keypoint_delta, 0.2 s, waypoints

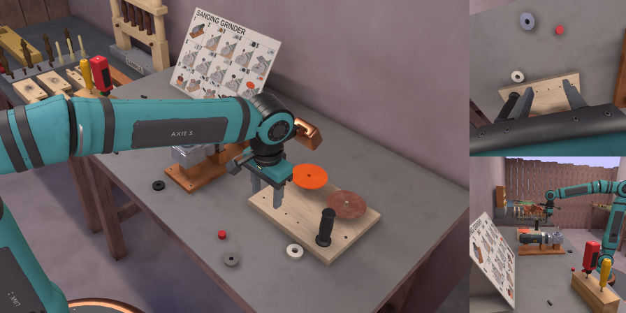R 78 686 706, 5 100 6, -67 -1 74, 58. Base. Camera 810, 0 63 78, 100 0 0

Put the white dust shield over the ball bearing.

R541538456504500501504501501 B499500500
